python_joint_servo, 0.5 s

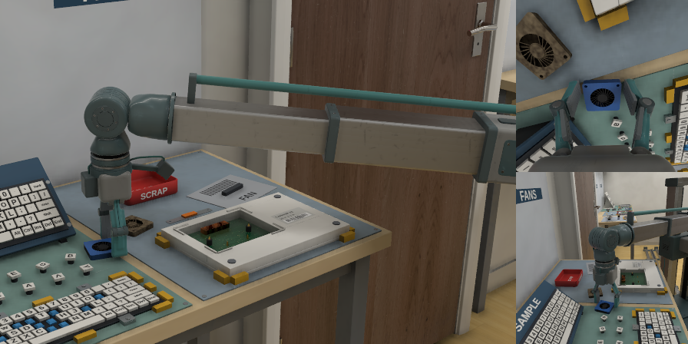R joints 70 95 230 230 0 -95 -22, 360 -863 17, 0 0 -100, 74 67 0, 62. Torso joints 502. Base. Camera 1542 -230 653, -89 -29 -36, -31 95 2
arm.servo_j([1.226, 1.653, 0.230, 0.230, -0.001, -1.651, -0.388])
arm.gripper.move(0.062)
torso.move(0.502)
base.move(0.000, 0.000, 0.000)

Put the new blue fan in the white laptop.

arm.servo_j([1.226, 1.649, 0.230, 0.230, 0.001, -1.650, -0.388])
arm.gripper.move(0.045)
